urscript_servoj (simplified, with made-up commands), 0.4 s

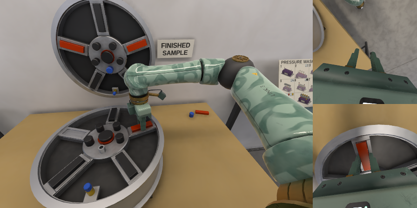R joints 117 39 -103 98 131 -101 6, 531 -186 174, 0 0 -100, -99 12 0, 25. L joints 151 85 -117 117 157 -138 102, 385 423 268, -1 0 -100, -28 96 0, 35. Torso joints 234. Base. Head -32 34. Camera 188 -46 526, 71 -44 -56, -52 -85 0
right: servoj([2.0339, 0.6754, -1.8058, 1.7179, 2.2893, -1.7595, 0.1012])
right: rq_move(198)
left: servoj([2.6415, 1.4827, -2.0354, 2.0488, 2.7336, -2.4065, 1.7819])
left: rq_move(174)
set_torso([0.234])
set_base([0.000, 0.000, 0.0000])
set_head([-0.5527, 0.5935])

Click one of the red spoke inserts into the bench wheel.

right: servoj([2.0344, 0.6760, -1.8051, 1.7154, 2.2923, -1.7624, 0.0995])
right: rq_move(163)
left: servoj([2.6397, 1.4823, -2.0359, 2.0484, 2.7310, -2.4039, 1.7796])
set_base([0.000, 0.000, -0.0004])
